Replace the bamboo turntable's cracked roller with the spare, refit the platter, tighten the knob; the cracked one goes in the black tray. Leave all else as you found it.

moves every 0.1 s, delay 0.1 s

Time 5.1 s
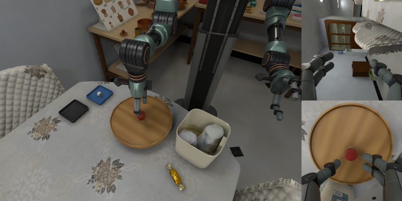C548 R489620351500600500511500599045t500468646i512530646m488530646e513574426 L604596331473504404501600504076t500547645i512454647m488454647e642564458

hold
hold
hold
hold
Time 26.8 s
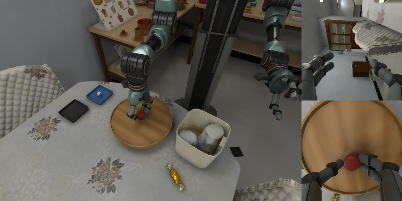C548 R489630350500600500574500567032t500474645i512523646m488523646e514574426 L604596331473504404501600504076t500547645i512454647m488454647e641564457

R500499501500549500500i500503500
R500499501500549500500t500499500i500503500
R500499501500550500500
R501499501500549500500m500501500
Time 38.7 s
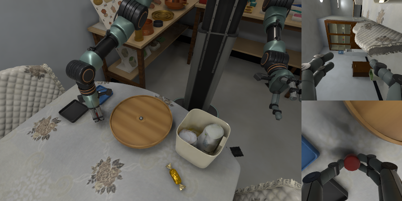C548 R441644359500600499538500407025t500477645i512520646m488520647e482563424 L603596331473504404501600504076t500547645i512454647m488454647e641564457

hold
Rt500513496i500490497m500489497
Rt500500501i500499500m500499500
Rt500499500i500501500m500501500
Rt500498500i500503500m500503500
Rt500497499i500504499m500504499
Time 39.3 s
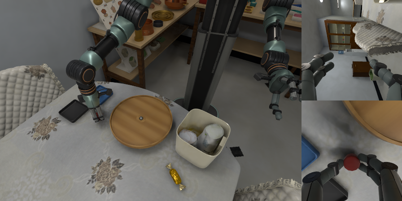C548 R441644359500600500538500407031t500475645i512522647m488522647e482563424 L604596331473504404501600504076t500547645i512454647m488454647e641564457

Rt500495500i500506500m500507500
hold
Rt500499500m500503500
hold
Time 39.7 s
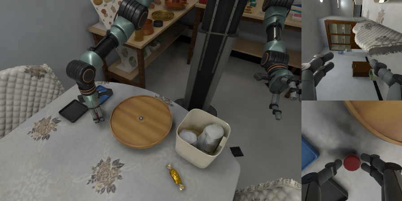C548 R441644359500600500538500407040t500471645i512527647m488528647e482563424 L603596331473504404501600504076t500547645i512454647m488454647e641564457

hold
R501493500
R501484500
R500472501
R500462501
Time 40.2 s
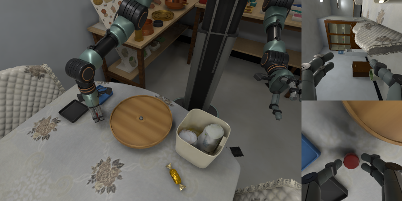C548 R441640359500600499538500407039t500471645i512527647m488528647e481564426 L603596331473504404501600504076t500547645i512454647m488454647e641564457

R500458501
R501464501
R501476501
R501489500
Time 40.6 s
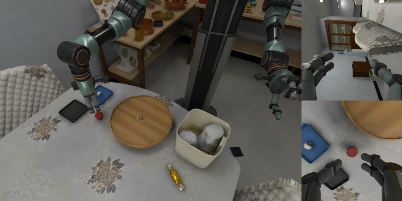C548 R441624359500600499538499407039t500471645i512527647m488528647e478563430 L603596331473504404501600504076t500547645i512454647m488454647e641564457

hold
hold
hold
B499497496
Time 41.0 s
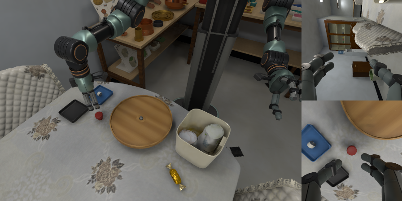C548 R441623359500600500538500407039t500471645i512527647m488528647e478563429 L603596331473504404501600504076t500547645i512454647m488454647e641564457

B497489486
B494478471
B490467456
B487458445
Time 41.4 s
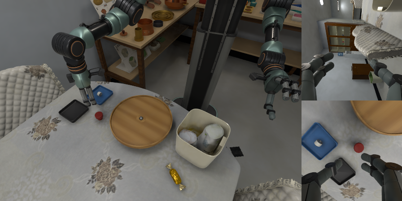C548 R428622375499600500530500405039t500471645i512527647m488528647e470563443 L588597334465504406501600504076t500547645i512454647m488454647e635564458

B484451436
B482446429
B481445426
B482447428
